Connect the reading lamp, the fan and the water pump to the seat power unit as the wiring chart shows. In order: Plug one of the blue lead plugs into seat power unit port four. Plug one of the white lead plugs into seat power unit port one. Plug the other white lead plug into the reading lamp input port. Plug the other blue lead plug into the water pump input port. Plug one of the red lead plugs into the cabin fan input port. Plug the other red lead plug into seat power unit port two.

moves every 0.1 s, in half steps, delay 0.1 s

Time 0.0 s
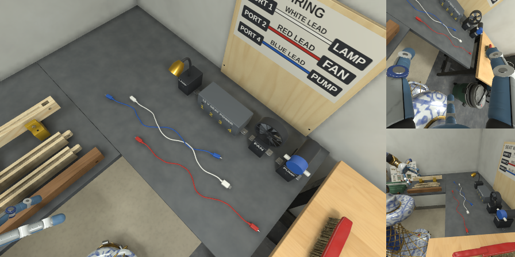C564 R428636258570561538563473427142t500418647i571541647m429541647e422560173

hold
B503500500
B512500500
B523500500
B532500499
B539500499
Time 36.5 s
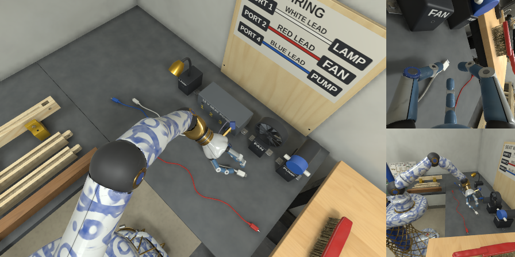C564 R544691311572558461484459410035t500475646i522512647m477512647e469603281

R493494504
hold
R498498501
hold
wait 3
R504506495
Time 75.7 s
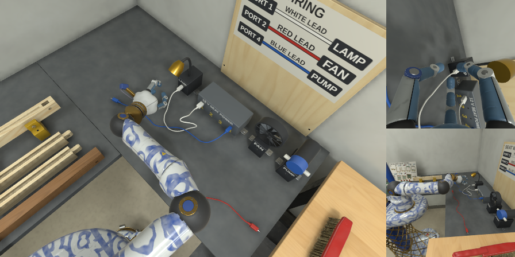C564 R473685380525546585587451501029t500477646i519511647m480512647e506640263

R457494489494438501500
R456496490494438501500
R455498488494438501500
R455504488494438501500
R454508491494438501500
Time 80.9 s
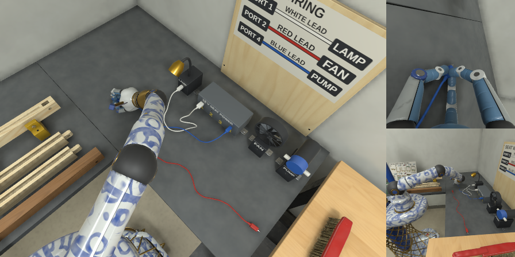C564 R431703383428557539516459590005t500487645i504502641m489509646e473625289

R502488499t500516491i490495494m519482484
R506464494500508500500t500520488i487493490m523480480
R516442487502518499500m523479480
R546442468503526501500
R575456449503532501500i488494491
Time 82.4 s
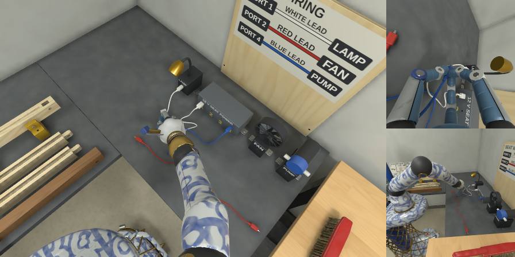C564 R488683346475554581572455552003t500488645i502501640m489508645e513607226

R612496429504538500500t499523485i487493490m526476474e552644346
R612496429504538500500t499526482i484492487m529474470e517606378
R608500431503538501500t499529479i481490484m532473465e500578397
R606502432503538501500t499529479e492564411
R605504433503538501500t499529479i482490485e487558423
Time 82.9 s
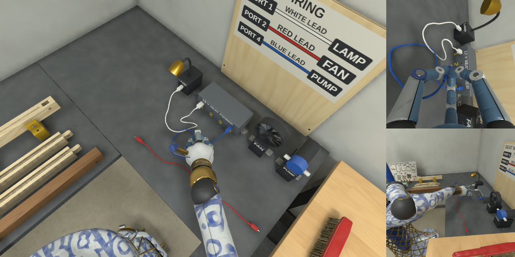C564 R517683328503551586586454524002t500488644i502501640m489508645e519633194

R605508433504536500500t499528479e483554432
R606514432504538500500e482554439
R605516433503538501500e479560445
R605518433503538501500t499529479i483491486m532472464e479554454
R605520433503538501500
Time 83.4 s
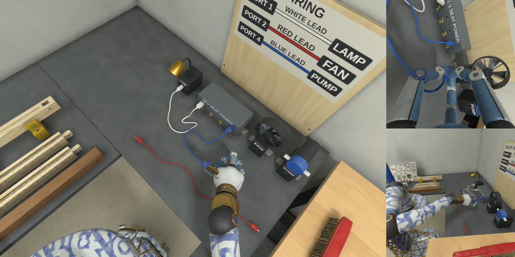C564 R545685311530548582589455494002t500488644i502501640m489508645e514646178

R605522433503538501500
R603518434502538499500
R600518440502536499500t499529479i484491487
R589520455503534501500
R568522483503528501500
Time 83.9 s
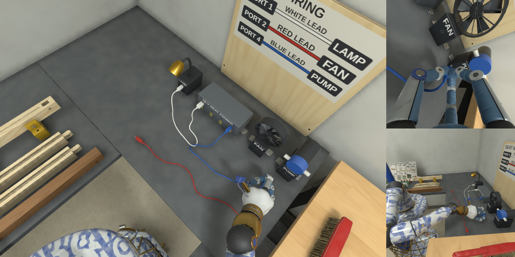C564 R572690294555547569582456464002t500488644i502501640m489508645e510658174

R545522507502522499500
R525516516500514500500t499529478i485492488m532471463
R509508513
R502502508499502498500t499527481i488494491m530472466
R500500504499502498500t499522486i494498497m524474474
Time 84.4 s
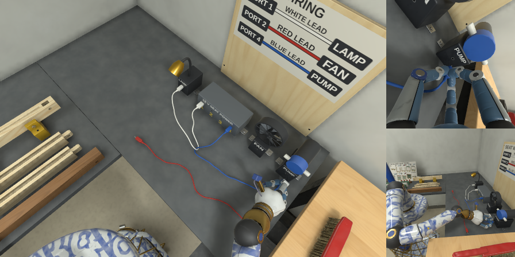C564 R581694294564546561577456453002t500488644i502501640m489508645e512664180

Rt499522486i496499498m524474475
Rt499522486
Rt499522486
Rt499522485i496499498
R500500500t499522485m524473474
Rt499523485i497499499
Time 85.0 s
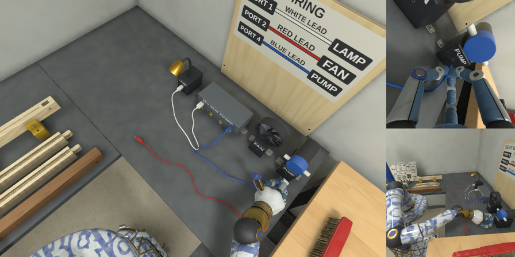C564 R582694294565546561576456452003t500488644i502501640m489508645e512665181

Rt499523485
Rt499523485
Rt499523485
Rt499523485
R501500502t499523485
R500498504t499523485
R499498510502500499500t498523485i498499499
R499498514t498523485
R503500514502502499500t498523485
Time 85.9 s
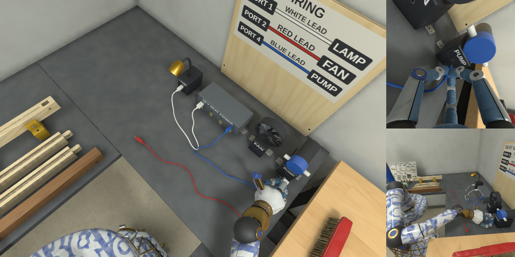C564 R581694296565545561576456452003t500488644i503502640m489508645e512665182

R509500511t498523485i498499500
R509502509t498523485
R509502509t498523485
R509502509t498523485
R510502510t498525483i495497497m527472470
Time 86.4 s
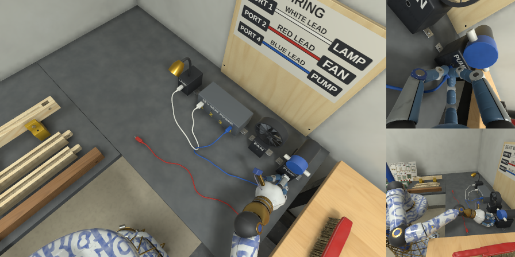C564 R583694298566545561575456451003t500488644i503502641m489508645e513666185

R513504511t498528480i491495494m530471466
R514504513t498530477i487493490m532471461
R512504514t498528480m532471463
R511506512t498528480m531471465
R506504506t500526482i477486476m533479469
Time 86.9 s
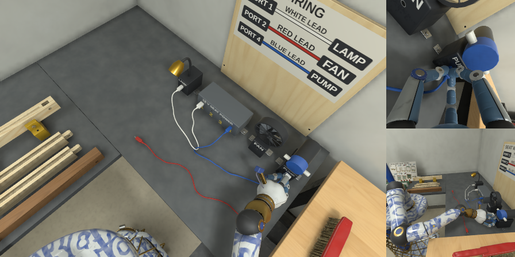C564 R585694300566545561575456451003t500488644i503502641m489508645e514666187

R504504503
R503502501
hold
hold
R500500500t500526482i477486477m531476469
hold
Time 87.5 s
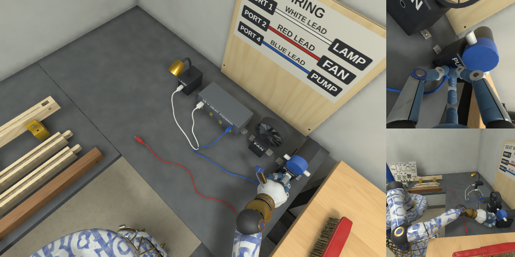C564 R585694300566545561575456451002t500489644i502502640m491510645e514666186

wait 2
Rt500520487i482489484m526481478
R504502503t500507496i493496495m509492494
Rt500499500i501500500m499500500e505484502
R504504503t500499500i501501500
Rt500499500i502501501m499501500
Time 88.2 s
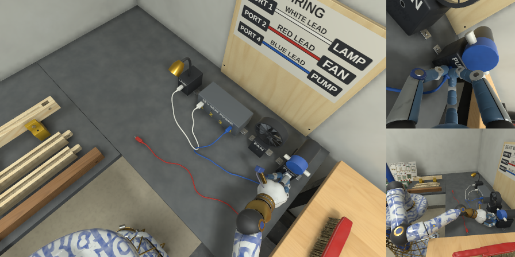C564 R585694300566545561575456451006t500486644i503502640m489511645e514664186

Rt500498500i503502501m498501500
Rt500495500i508505502m495502500
Rt500492501i513508504m493501501
Rt500493502i513507505m494500501
Rt500496502m496499501
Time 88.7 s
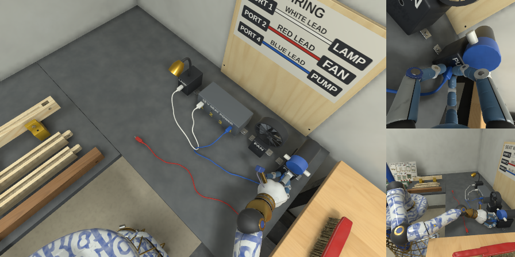C564 R585695300566545561575456451024t500479645i514509644m483512646e514664187

Rt500499501
R497498499i505502502m498500500
R492494493i506503502m499500500e500488491
R480488481i506503502e495482475
R469480469i502501501
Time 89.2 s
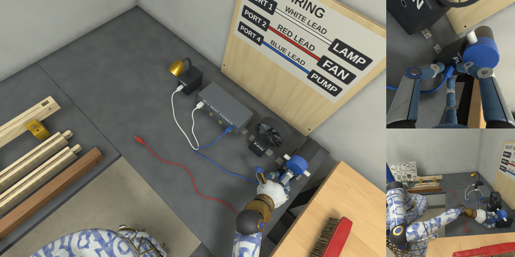C564 R583694298566545561575456451030t500477646i520512646m481512646e514662184

R459474459498508501500
R452470458499520503500i499499500
R448474465498536505500e501492497
R450480471499548507500e520462523
R451484474499554507500e530456545
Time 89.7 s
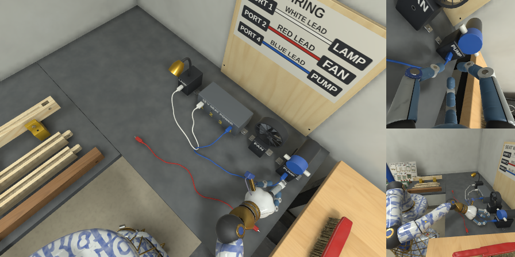C564 R571687288576547545564458436030t500477646i520511647m481512646e513659180

R452484472499556507500
R452490472498558508500e528486576
R451496473498558508500e528476587
R453500473497558506500e523492590
R453504473497558506500e517502589
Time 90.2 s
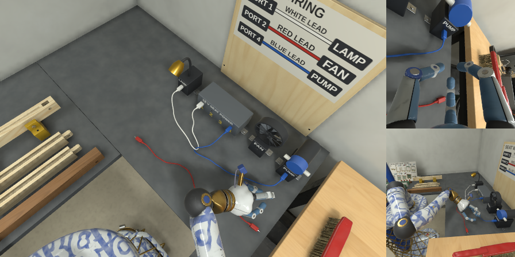C564 R560685279585552504528460413029t500477646i520511647m481512646e519654196

R457510476498552508500e516462583
R473506485497534504500e512446555
R492502493498516501500
R499500498
hold
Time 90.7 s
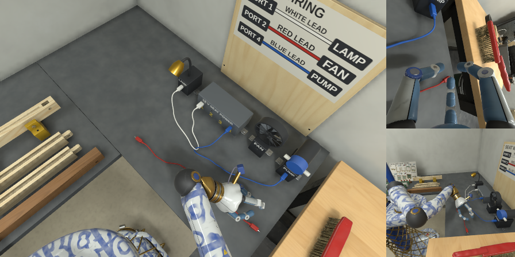C564 R554687275582554483507460408029t500477646i520511647m481512646e521648207

hold
hold
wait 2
Re501498502
hold
Re501500502
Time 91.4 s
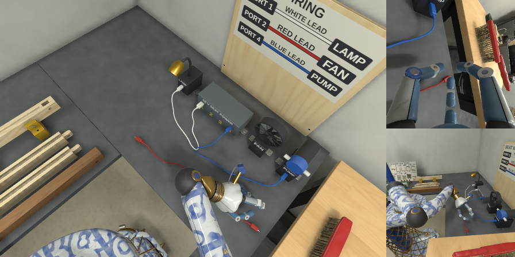C564 R554687275582554482507460409029t500477646i520511647m481512646e521648207

R500498500
R500498500e502504499
Re502506499
Re498506501
Re499502503
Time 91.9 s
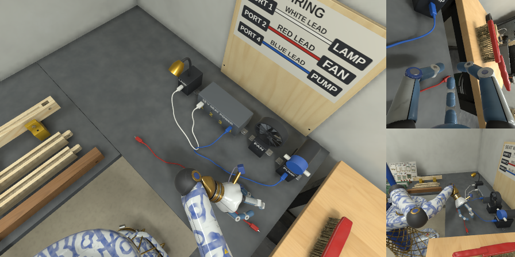C564 R554686275582554482507460409029t500477646i520511647m481512646e522649207

Re498502501
Re497502499
R498498501e497508499
Re497510499
R500498500e496508500
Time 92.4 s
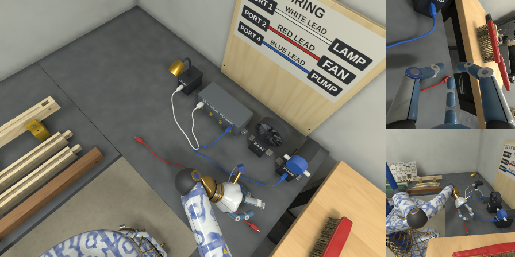C564 R554686275582554482507460409029t500477646i520511647m481512646e521651207

Re495510498
Re495512498
Re495512498
Re495510498
Re493510499
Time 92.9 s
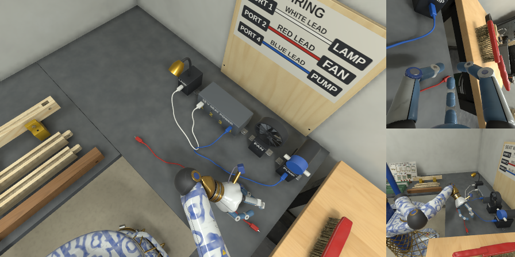C564 R554686275582554482506460409029t500477646i520511647m481512646e520653207

Re493512499
Re493514499
Re493514499
Re493516499
Re493516499
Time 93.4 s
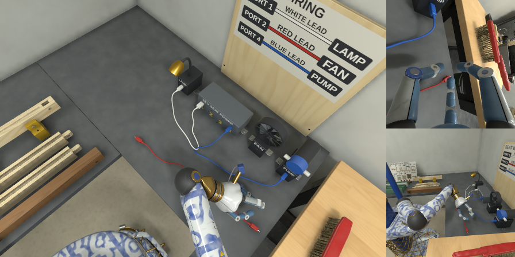C564 R554686275582554482506460409029t500477646i520511647m481512646e518657207

Re492516498
Re490516499
Re491520500
Re491520500
Re491520500
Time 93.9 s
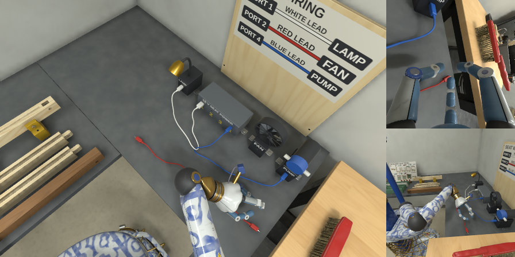C564 R554686275582554482506460409029t500477646i520511647m481512646e515662207

Re491518500
Re493516499
Re493512499
R500502500e496512500
Re496510500
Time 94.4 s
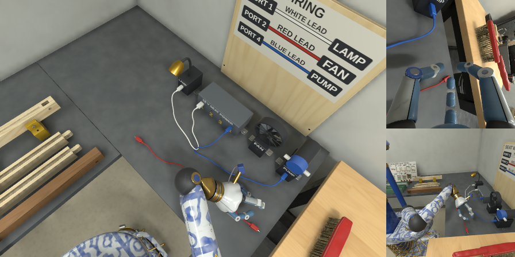C564 R554686275582554482506460409029t500477646i520511647m481512646e513666207

hold
Re497506499
hold
hold
hold
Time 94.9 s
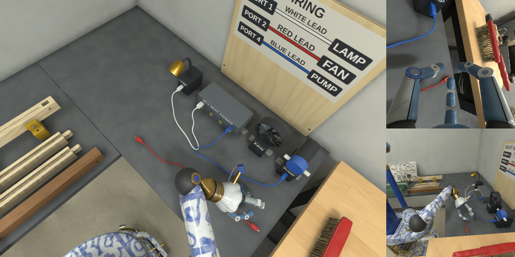C564 R554686275582554482506460409029t500477646i520511647m481512646e513667207

hold
Re495494496
R498500501e476462490
R498500501500498500500e457430487
R498498501e443416488
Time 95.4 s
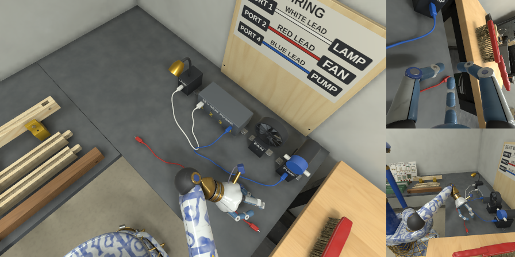C564 R554686275582554482506459409029t500477646i520511647m481512646e508659206

Re435414495
R498498501e430418502
R496498502e425422509
Re422430516
R498500501e420436521
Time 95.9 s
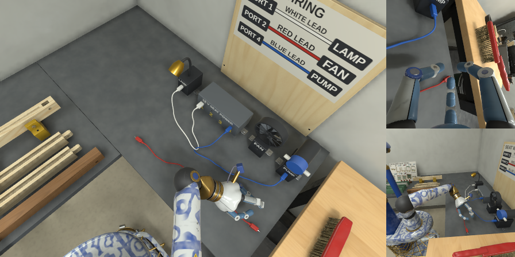C564 R554686275582553482506459409029t500477646i520511647m481512646e490639208

Re420444528
R498500501501500502500e431456529
R495500498501504502500e461478521
R493504495499510503500
R485512490498518505500e502502524
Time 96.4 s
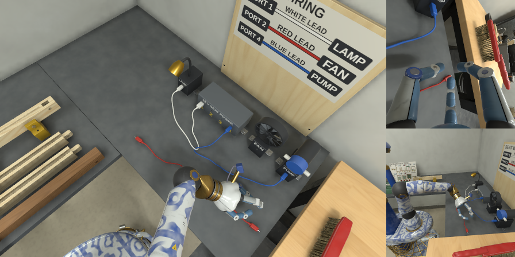C564 R553687274581554479503460409029t500477646i520511647m481512646e477630214

R476520490498526505500e463484557
R475518488497528504500e424472581
R476510490499526503500e416476580
R479508487502526504500e435488568
R485516485500524504500e450498562
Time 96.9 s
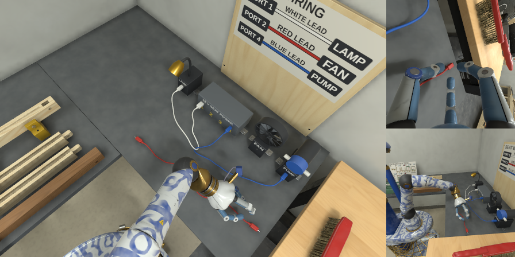C564 R547691270572557461483459410029t500477646i520511647m481512646e462626231

R492526486499520503500e458504560
R498528488498514501500e466506553
R500520491e478506535
R502512495500502500500e489504517
R503506496e495502507
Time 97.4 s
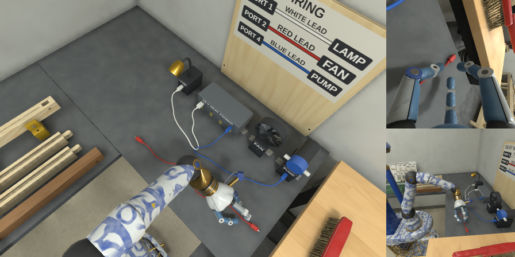C564 R546696268567558453475459413029t500477646i520511647m481512646e455627242

Re497500506
hold
hold
hold
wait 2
R505502497500502500500
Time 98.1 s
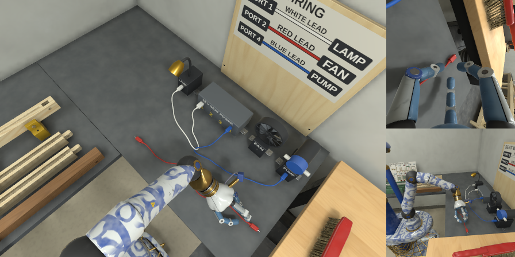C564 R546697268567558453475459413029t500477646i520511647m481512646e454627242

R514502492500504500500
R527504483500508500500
R539506476500510500500
R539512476500510500500
R532514480500506500500
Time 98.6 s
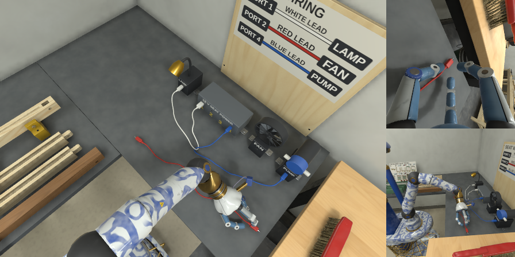C564 R553698263564558449469458415029t500477646i520511647m481512646e459629245

R521516484
R514516488
R506514494
R504508498
hold
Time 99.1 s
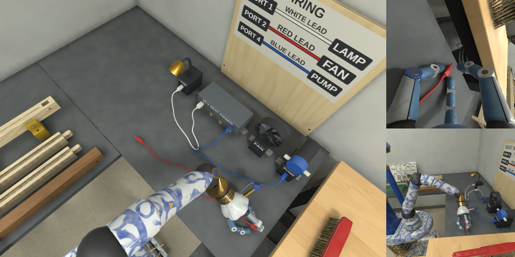C564 R556702260563558448468459415029t500478646i520511647m481512646e461630246

hold
Rt500499501
hold
Rt500498501
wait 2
R503504496t500504501i495498500m504497501
Rt500505500m508495500
R503506496t500505500i495497500m504497500
R502506499t500505500i495497500m505497500
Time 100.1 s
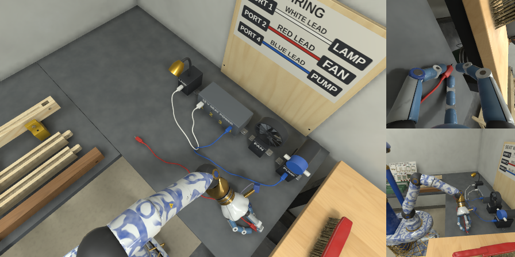C564 R557702260563558448468459415018t500484646i516509647m486508647e461630246

Rt500504498i494496497m506496497
R500506500t500513493i481489488m519488488
Rt500521487i473485479m529482477
R499502498t500518489i480489485m524482480
R499494498t500517490i486492489m523482481
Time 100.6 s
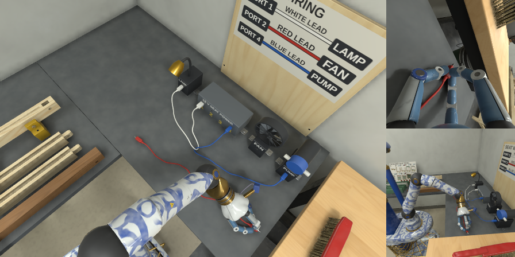C564 R557703260563557448468459415004t500488645i504502640m490509646e461630247

R500490500i488493491m522482482
R500490500i489494492m522481482
Rt500511494i496498498m515484488
Ri497499499m514484489
hold
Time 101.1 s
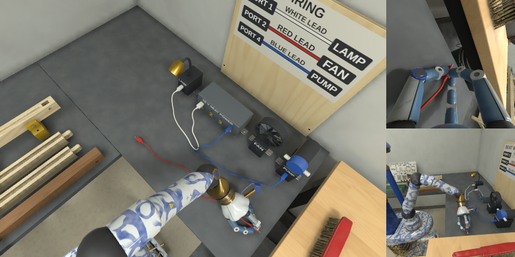C564 R557701260563558448468459415004t500487645i503502640m490509646e461630246

Rt500514492i493497496m517482485
R500496500t500518489i488494492m523479480
R500488500t500519489i488494491m523479479
R499464503500492500500m523478478
R499444510501484497500t500519488
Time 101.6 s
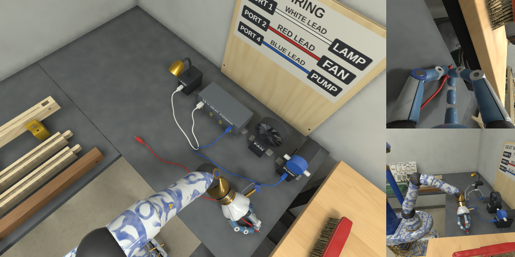C564 R557698260564558449470458414003t500487645i503501640m490508645e460629245

R495438528500470496500
R493448550500458496500i488495492
R491456562502450495500m523478478
R493464566502448495500t500521487i487494490m524476476
R492474568501446493500t500524485i484492488m528475472
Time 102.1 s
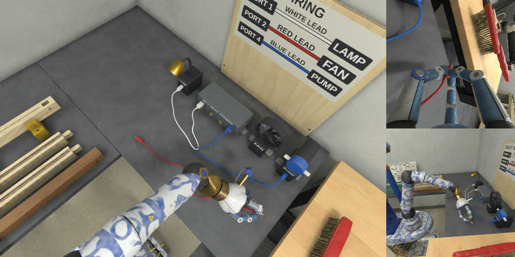C564 R556685273580555477501460409003t500487645i502501640m489508645e452623234

R492486568501446493500t500527482i481491484m530474467
R494494567502446495500t499528480i480490482m532473465
R494498567502446495500i480490483
R494504567502446495500
R495510565502448495500i481491484
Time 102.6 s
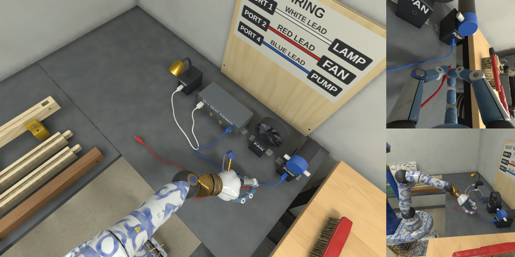C564 R554684293585550517541458419002t500488644i502501640m489508645e448622228

R496514550501460497500
R498516533501472497500
R497512524501478497500t499528480m532472464
R497514524500480500500t499525483i485493488m529473468
R497514524500480500500t499521487i491497494m524475475e525504491
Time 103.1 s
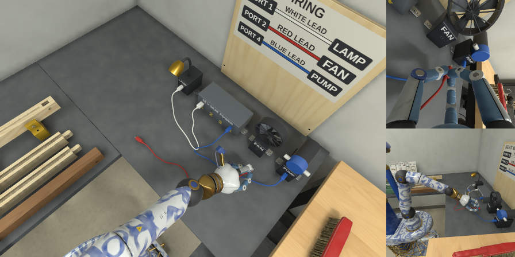C564 R553687303578548539560457432002t500487644i502501640m489508645e450622229

R501518522500482500500t499520487i492498495m523475476e540504478
R504516516500484500500t499522486i490497494m525474474e549506468
R501506518502486499500t499521487i491498495m524474475e549506464
R502500515504488498500t499524485i489496493m526473472e546508463
R502500515504488498500t499523485i490497493e542510468
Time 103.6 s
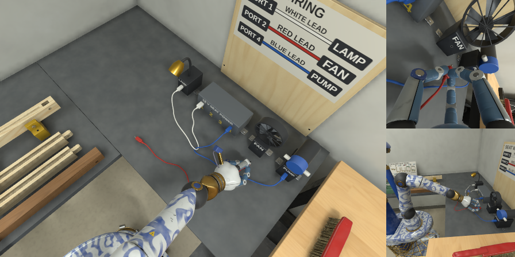C564 R553690308573548549568456441003t500487645i502501640m489508645e461624222

R502504517502486499500t499524484i489497493m526473471e538512474
R502504515502486499500t499523485i490497494m526473472e535510481
R502506517501488497500t499521487i493499497m523474475e537512484
R514512525501486497500t499521487e555522483
R522516527502486499500t499521487m523473475e565530485
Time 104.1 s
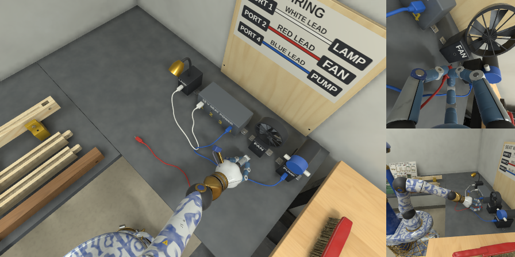C564 R554693314568546557574456449003t500487645i502501640m489508645e472627217

R518512520500490500500t499523485i492498495m525473472e550526486
R509504511t499526483i489497493m528472468
R505502504t499522486i494500497m524473474
R502500504502498499500t499522486e516508491
Rt499522487i495500498e515506490
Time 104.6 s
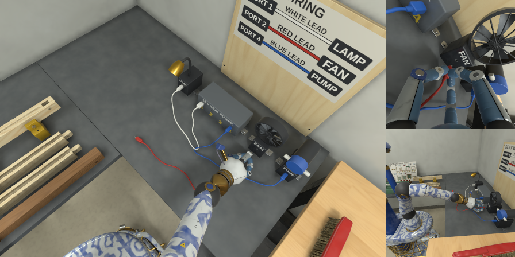C564 R557694317565546560576455453003t500487645i502501640m489507645e479631215

R502500499t499522486
hold
hold
hold
hold
R504498503e511508494
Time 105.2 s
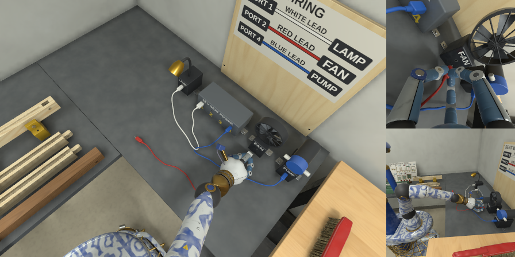C564 R557694317565546561576455453003t500487645i502502640m489507645e481632214

R508496507502500499500e520514491
R514496508504500498500t499522486i496500498e525516491
R514496508503498496500t499522486e526516493
R514498508t499522486m524473473e524518494
R514500508t499522485e523516496
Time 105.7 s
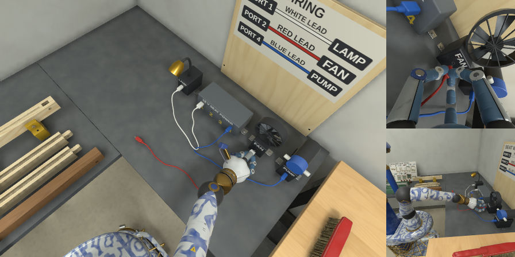C564 R560694319565544562576455453003t500487645i502502640m489507645e486636213

R511502508502500499500t499522486e521516497
R510502506t499522486e520516496
R510502506t498522486e519516497
R509500509t498524485i495498498m526473472e518514499
R510502510t498527482i492496495m529472467e519514501
